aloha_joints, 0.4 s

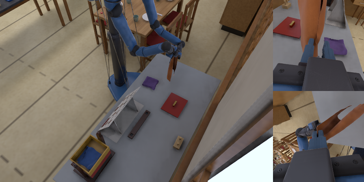R joints -2 23 106 39 -110 31, 560 -63 369, 16 60 -79, -10 -78 -61, 2. L joints 2 13 63 77 -83 -103, 519 16 182, 10 -96 -25, -99 -10 0, 24. Torso joints 832. Base. Camera 947 -1230 1531, -32 48 -82, 83 55 0
[0.038, 0.227, 1.097, 1.344, -1.450, -1.801, 0.25, -0.043, 0.396, 1.849, 0.679, -1.926, 0.548, 0.02, 0.832, 0.000, 0.000, 0.000]

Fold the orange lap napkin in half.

[0.008, 0.235, 1.078, 1.353, -1.419, -1.806, 0.25, -0.043, 0.396, 1.849, 0.679, -1.926, 0.547, 0.01, 0.832, 0.000, 0.000, 0.000]
